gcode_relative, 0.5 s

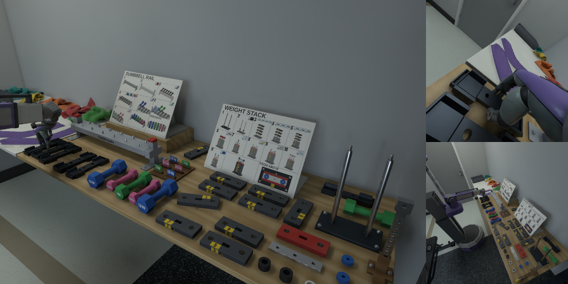R 596 303 18, 0 0 -100, 9 100 0, 30, tips 15 24 122, 24 69 123, 6 69 123, -8 31 77, -18 32 69. Base. Camera -146 -1029 630, 81 42 -41, 47 -88 2

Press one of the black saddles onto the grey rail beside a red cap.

G91 G1 X-0.5 Y0.0 Z6.6 A0.0 B0.0 C0.0 S14.1
M100 (thumb) 1.1 6.3 -2.4
M100 (index) -1.0 -6.2 -1.6
M100 (middle) 0.3 -7.0 -1.9
M100 (ring) 0.2 -1.4 -4.4
M100 (little) 1.3 -1.2 -6.3
